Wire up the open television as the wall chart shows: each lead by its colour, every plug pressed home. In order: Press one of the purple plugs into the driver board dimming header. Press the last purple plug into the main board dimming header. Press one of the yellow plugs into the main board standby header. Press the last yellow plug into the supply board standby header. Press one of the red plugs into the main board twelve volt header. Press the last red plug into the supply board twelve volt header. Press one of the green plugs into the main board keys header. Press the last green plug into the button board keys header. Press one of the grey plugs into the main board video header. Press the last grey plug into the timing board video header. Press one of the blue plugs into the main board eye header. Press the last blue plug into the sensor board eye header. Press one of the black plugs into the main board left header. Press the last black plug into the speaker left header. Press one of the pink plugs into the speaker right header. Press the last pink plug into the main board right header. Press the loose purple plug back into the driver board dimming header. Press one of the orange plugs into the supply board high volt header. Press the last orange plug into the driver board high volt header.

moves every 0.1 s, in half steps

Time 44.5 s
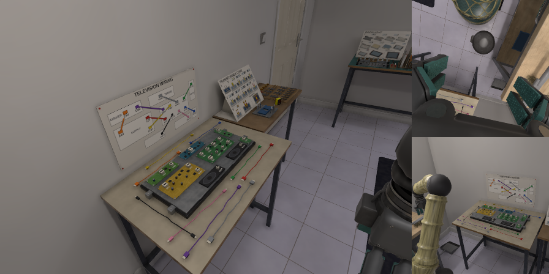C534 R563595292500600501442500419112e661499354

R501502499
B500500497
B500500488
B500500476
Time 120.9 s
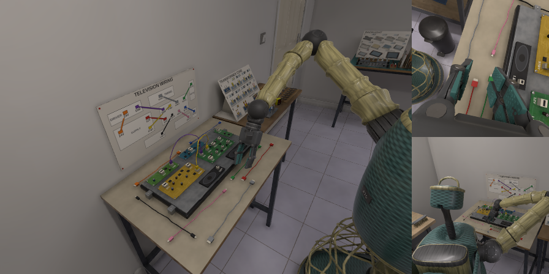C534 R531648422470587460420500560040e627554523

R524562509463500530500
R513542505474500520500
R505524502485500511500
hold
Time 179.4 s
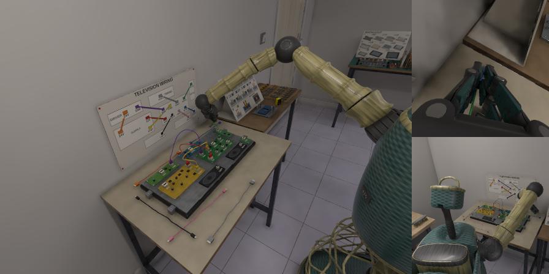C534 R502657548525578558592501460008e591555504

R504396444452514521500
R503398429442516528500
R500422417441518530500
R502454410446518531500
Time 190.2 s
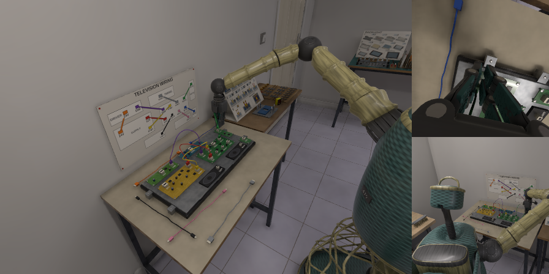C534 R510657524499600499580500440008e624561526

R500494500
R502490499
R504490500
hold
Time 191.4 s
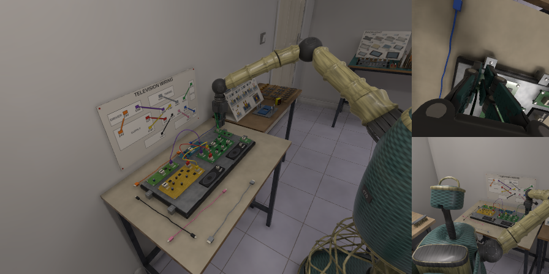C534 R511658525498600498580501440008e625562527

hold
hold
hold
R498508496
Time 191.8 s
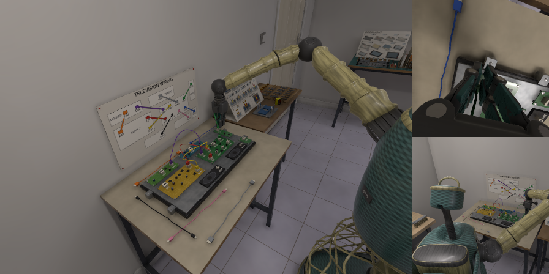C534 R511658525499600499580500440008e624561526

R498498496
hold
R498498496
hold
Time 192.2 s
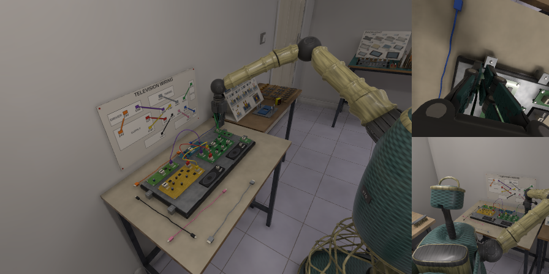C534 R510657524500600500580500440008e624561526

hold
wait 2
R501494497504500498500
R501488497508500494500
R498486496517500488500
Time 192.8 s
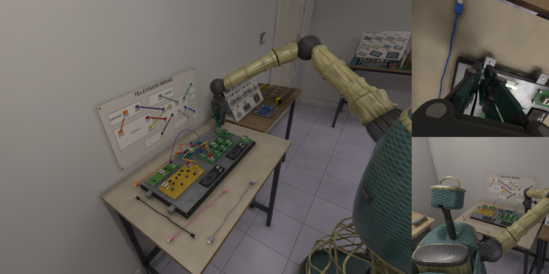C534 R510656524503600504580500440008e623559525

R498488495521500484500
R498492495523500483500
R498496496520500485500
R499498498511500491500
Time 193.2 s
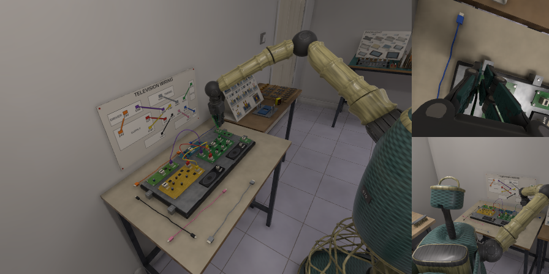C534 R510655523514597519580500440008e613552517

hold
hold
hold
R499502498
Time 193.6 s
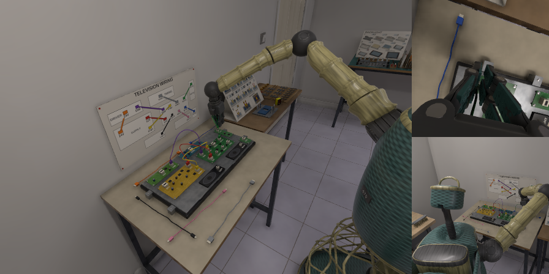C534 R510655524514597519580500440008e612552516

R499504498
R499508498
R499512498
hold
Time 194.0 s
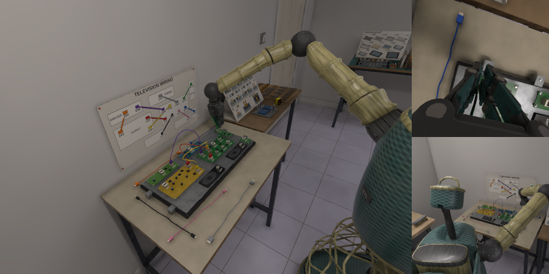C534 R510656523514597519580500440008e611552516

hold
R499510498503500497500
R499512498505500496500
R502516499498500501500
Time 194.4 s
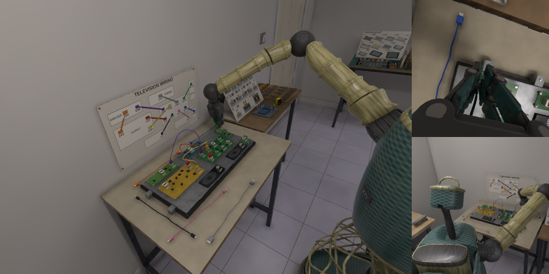C534 R509656523515597521580500440008e610552515

R503518503492500506500
R503518503497500503500
R502514499503500497500
R498512496505500496500
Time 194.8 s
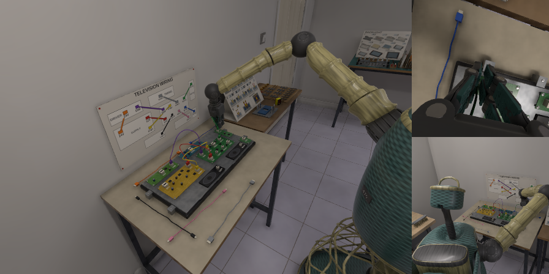C534 R510658523514597519580500440008e612553517

R499512498
hold
hold
R500504500
R500498500
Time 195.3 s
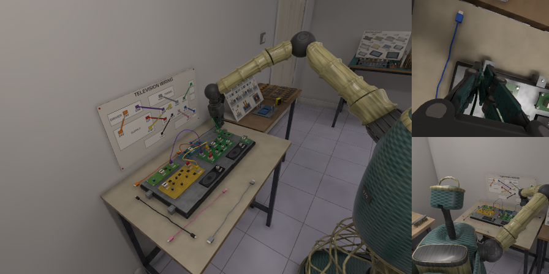C534 R510657523514597519580500440008e611553516

R499496498
R499496498
hold
hold
